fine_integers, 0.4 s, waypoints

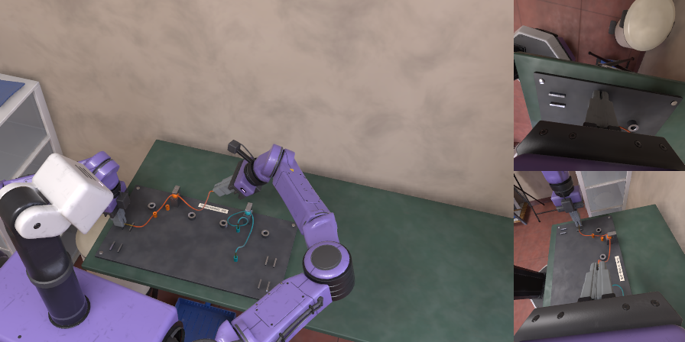R 571 -41 163, -8 70 -71, 99 12 1, 2. L 461 222 19, 1 -8 -100, 99 11 0, 2. Base. Camera -242 -426 1196, 65 23 -73, 37 -93 4
57071,-4137,16278,-16415,-18491,-6859,225,46146,22201,1949,20477,22955,-871,239,0,0,0

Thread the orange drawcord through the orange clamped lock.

57085,-4150,16287,-16415,-18491,-6858,0,46162,22206,2112,20475,22963,-860,1439,3,2,-1
